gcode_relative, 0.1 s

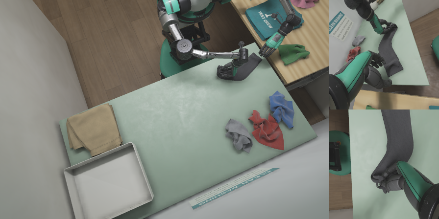R 516 -8 36, -39 -61 -69, 38 58 -73, 0, tips 16 40 125, 21 54 126, 4 52 125, -13 47 122, -28 49 109. L 517 292 79, 1 -2 -100, -38 92 -2, 55, tips 15 -12 125, 21 -82 126, 4 -81 125, -12 -82 122, -28 -84 109. Base. Camera 944 -578 1206, -27 10 -96, 40 92 -2

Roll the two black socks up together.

T1 G91 G1 X0.1 Y0.6 Z-0.9 A-1.6 B0.9 C0.0 S0.0
T2 G91 G1 X0.0 Y0.0 Z0.0 A0.0 B0.0 C0.0 S54.8
